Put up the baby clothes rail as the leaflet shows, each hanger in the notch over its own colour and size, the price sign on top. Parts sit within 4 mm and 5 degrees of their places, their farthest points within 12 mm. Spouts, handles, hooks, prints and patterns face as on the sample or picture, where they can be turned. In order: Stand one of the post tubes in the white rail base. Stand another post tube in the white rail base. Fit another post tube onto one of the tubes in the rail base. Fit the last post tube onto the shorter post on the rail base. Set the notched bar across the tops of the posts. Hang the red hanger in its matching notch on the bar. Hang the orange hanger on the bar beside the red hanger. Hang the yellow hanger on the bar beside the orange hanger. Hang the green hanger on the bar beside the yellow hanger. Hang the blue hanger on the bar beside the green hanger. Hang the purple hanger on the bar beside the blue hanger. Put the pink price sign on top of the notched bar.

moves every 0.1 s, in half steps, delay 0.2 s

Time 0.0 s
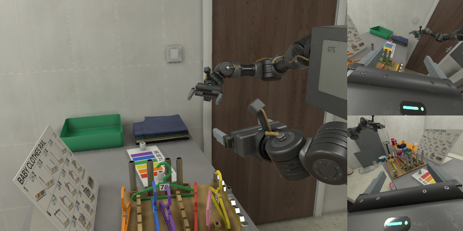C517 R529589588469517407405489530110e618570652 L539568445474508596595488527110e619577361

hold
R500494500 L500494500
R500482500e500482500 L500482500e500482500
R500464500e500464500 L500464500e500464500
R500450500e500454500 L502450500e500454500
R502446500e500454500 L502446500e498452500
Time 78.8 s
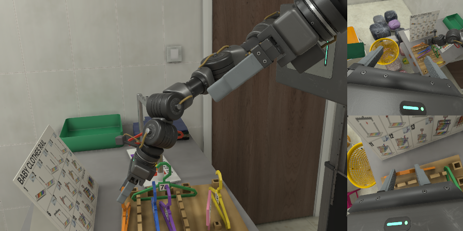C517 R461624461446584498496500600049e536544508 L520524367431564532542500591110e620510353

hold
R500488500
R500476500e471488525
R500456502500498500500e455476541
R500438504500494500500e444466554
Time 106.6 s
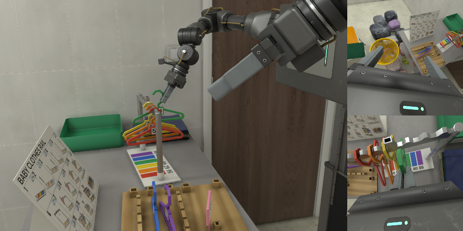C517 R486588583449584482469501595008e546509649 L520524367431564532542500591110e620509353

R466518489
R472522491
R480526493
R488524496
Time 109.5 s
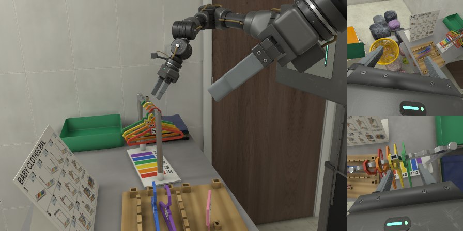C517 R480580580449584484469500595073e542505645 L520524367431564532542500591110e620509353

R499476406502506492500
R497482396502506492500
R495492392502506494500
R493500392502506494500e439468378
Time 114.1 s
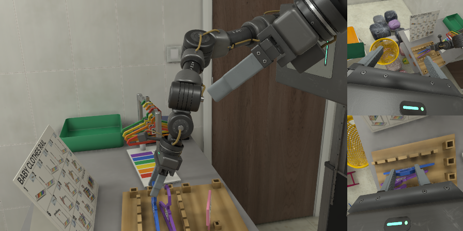C517 R482624468460592494484500599049e520529524 L520524367431564532542500591110e620509353

R502430502500496502500
R502408508500488502500e483424526
R502394516500482502500e479412541
R505390524500476502500e478408557
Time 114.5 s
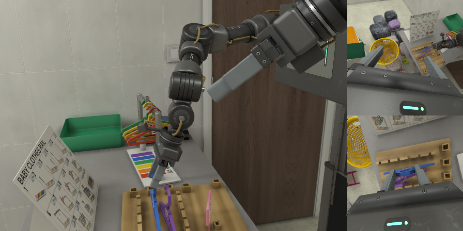C517 R483615468460591493482500598049e518522526 L520525367431564533542500591110e620509353

R507392536500474502500e480410571
R509394548500472500500e482414586
R510402558500472500500e487418592
R514408568500470500500
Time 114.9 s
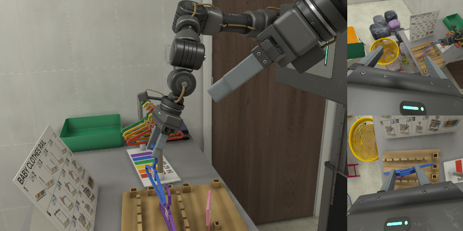C517 R483593473459590486467500594049e514503537 L520525367431564533542499591110e620509353

R516416574500470500500
R518420583500468498500
R520426589500470498500
R521434593502470498500
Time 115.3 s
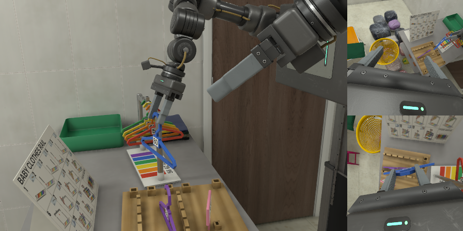C517 R486573486463590478448499585049e512487558 L520525367431564533542499591110e620509353

R523440597502470498500
R523448599502470496500
R525450603502472496500e539478623
R529458605504474496500e545482619
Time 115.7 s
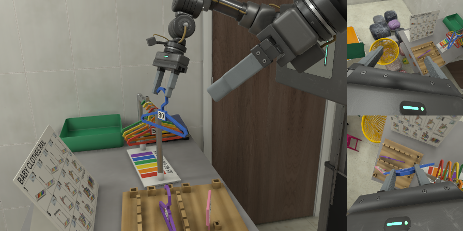C517 R491558507470591470429499570049e516478590 L520524367431564533542500591110e620509353

R533466607504476498500e549492617
R537480607504476498500
R539492609504478496500
R541508611504478496500
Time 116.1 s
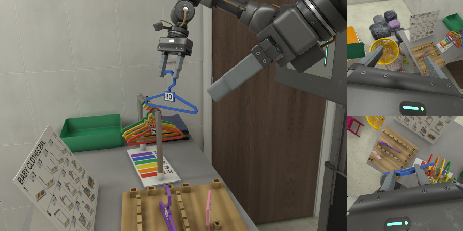C517 R496550526476592468418499558049e524476608 L520524367431564533542500591110e620509353

R541522609504478496500
R541534607502474498500
R537542603502472498500e563558590
R531548603502470498500e566560582
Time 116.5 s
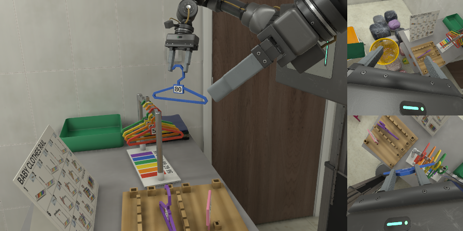C517 R505551548483593467410499544049e535482630 L520525367431564533542499591110e620509353

R519552603502466498500
R501554598500464500500
R483560594500462500500
R458556581500464500500
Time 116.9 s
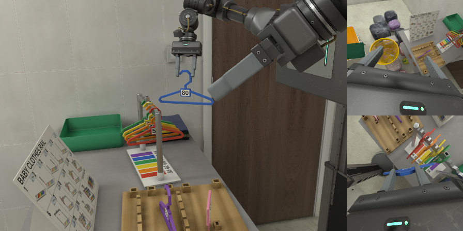C517 R511562572492593464402500520049e551499650 L520524367431564532542500591110e620509353

R434554568500464500500
R415548550500464500500
R407544531500464500500e430478446
R412534511498468502500e424476434
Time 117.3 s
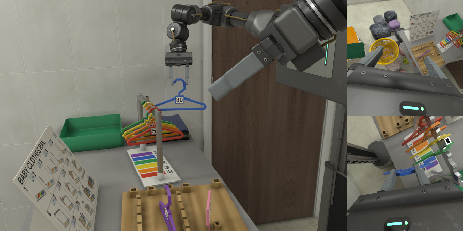C517 R503572587501593462400500497049e551503651 L520524368431564532542500591110e620509353

R424524498498474502500
R446514492498480502500
R468506491498488500500
R486502496500494500500
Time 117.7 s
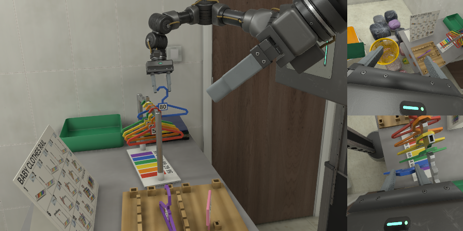C517 R486580592510592462403500475049e537500639 L519525367431564532542500591110e620510353

hold
R500498500500500502500
hold
hold
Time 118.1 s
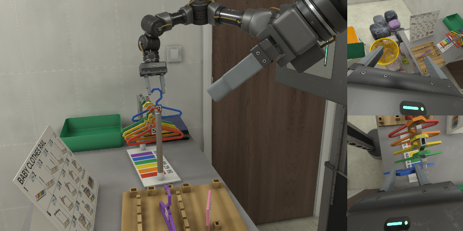C517 R482581591513592462405500469049e532499634 L520524367431564532542500591110e620509353

R492498496
R480500493
R470500489
R464502489500498500500
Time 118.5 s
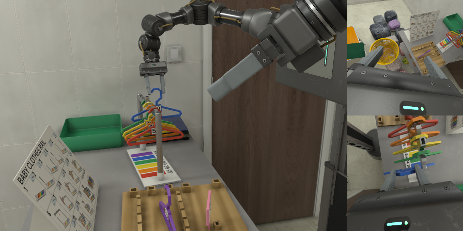C517 R481581590512592462405499469049e532499634 L520524367431564532542500591110e620509353

R462510487
R466518489
R474524491
R480524495
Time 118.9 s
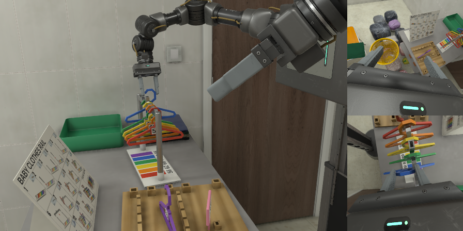C517 R473582588512591462405499468049e524500625 L520525367431564532542500591110e620509353

R486524498
R492522498
R496518498
R498512498
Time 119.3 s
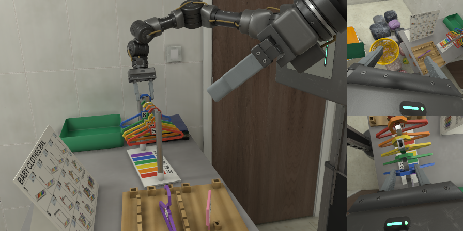C517 R469587587512591462405499468049e521503621 L520524367431564532542500591110e620509353

R500506500
R500502500
hold
hold
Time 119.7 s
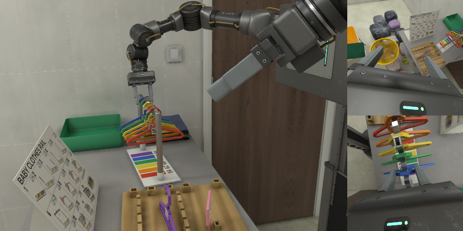C517 R469590586512592462405499468049e521504621 L520525367431564532542500591110e620509353

R500500500500500500525
hold
hold
hold
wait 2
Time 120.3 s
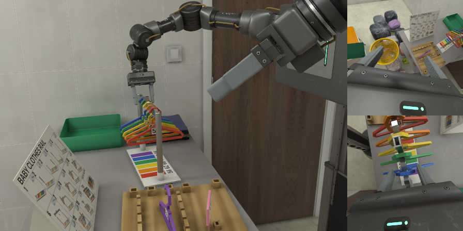C517 R469590586512592462405499468067e521504621 L520524367431564532542500591110e620509353

hold
hold
R500490506
R498478510
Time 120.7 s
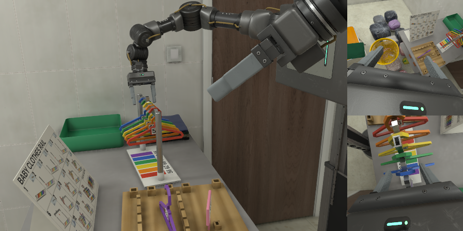C517 R469590586512592462405499468074e521504621 L520524367431564532542500591110e620509353

R495460518
R495452520
R496456512500504500500
R500470496500508498500
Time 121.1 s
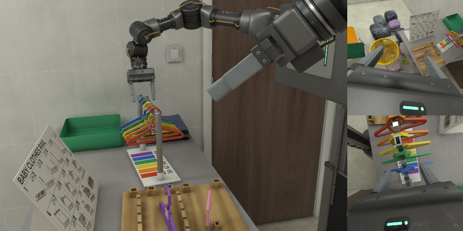C517 R468586588512591462405499468074e521502621 L520524367431564532542500591110e620509353

R509484470500514498500
R516492442500522500500
R524498417500530500500
R531498401500534500500
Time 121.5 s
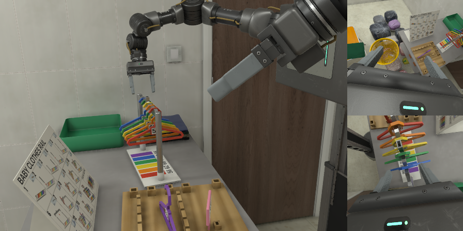C517 R469579586510591461403500475074e524499624 L520525367431564532542500591110e620509353

R533502391498538500500
R531504387498538500500
R529508389498538500500e486508484
R529508387498538500500
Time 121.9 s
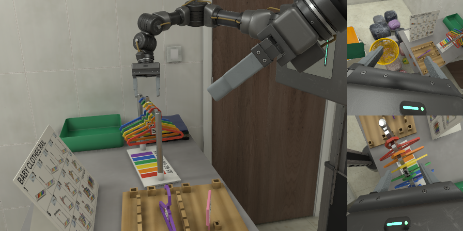C517 R474579568501592460400500497074e526502628 L520524367431564532542500591110e620509353

R529512389498538500500
R527514391500538500500
R523518391500538500500
R521524391498540500500
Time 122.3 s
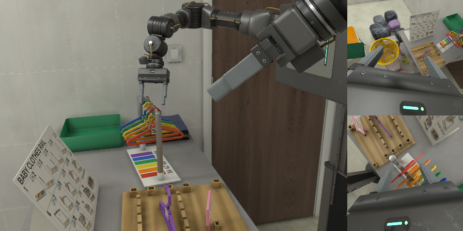C517 R480580545490591460403499524074e521503622 L520524367431564532542500591110e620509353

R517534392498538500500e459510405
R517542394500538500500
R515546398500538500500
R517548398500538500500
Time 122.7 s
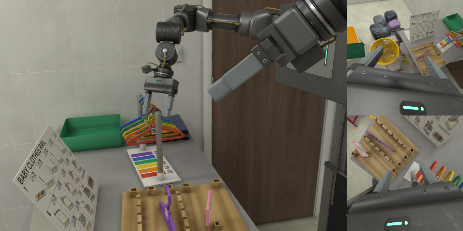C517 R484586522479591464413500550074e513506604 L520524367431564532542500591110e620509353

R515548400500536500500
R517546398500536498500
R519546400500538498500
R521546401500540500500
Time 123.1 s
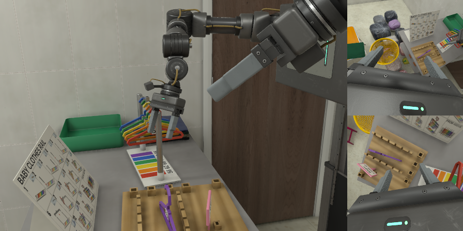C517 R487596501471591471429500571074e507511578 L520524367431564532542500591110e620509353

R523546403500540502500
R525546407500538502500
R526542417500534500500e541536381
R522534435500528502500e541524403
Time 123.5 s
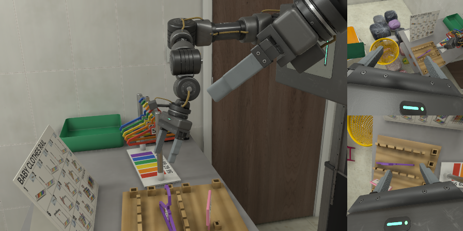C517 R491605480465592481452500588074e509519550 L520525367431564532542500591110e620509353

R515524456500520502500e532522435
R511516474500512502500e521518463
R504508490498506500500e511504480
Re502502496
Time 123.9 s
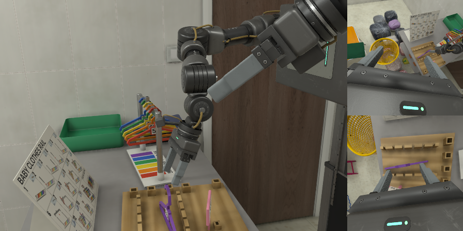C517 R496613465461591489472500596074e518527527 L520525367431564532542499591110e620509353

R500498500500500500500
R500498500
hold
R498502500
